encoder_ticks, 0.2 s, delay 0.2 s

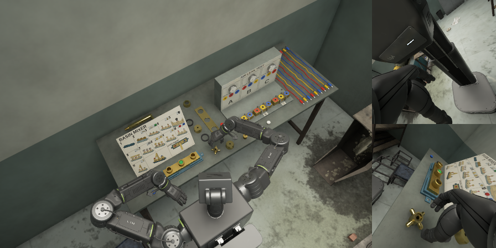R joints 53 70 -69 96 110 -56 -63, 466 -303 83, 0 0 -100, 28 96 0, 47, tips 12 10 104, 20 69 105, 5 69 105, -9 34 55, -18 33 50. L joints 116 44 -118 133 136 -62 -86, 263 99 219, 1 0 -100, 89 45 1, 78, tips 12 7 104, 18 -82 106, 4 -85 105, -10 -85 102, -24 -85 87. Torso joints 789. Base. Camera -209 191 1692, 48 -22 -85, -53 -85 -8
2652,2847,1266,3137,3294,1409,1336,47,12,10,104,20,69,105,5,69,105,-9,34,55,-18,33,50,3367,2546,700,3565,3597,1345,1071,78,12,7,104,18,-82,106,4,-85,105,-10,-85,102,-24,-85,87,789,0,0,2048

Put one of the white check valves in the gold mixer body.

2620,2810,1292,2943,3346,1412,1252,47,12,10,104,20,69,105,5,69,105,-9,34,56,-18,33,50,3367,2547,700,3565,3597,1345,1071,78,12,7,104,18,-85,105,4,-85,105,-10,-85,102,-23,-85,88,789,0,0,2048
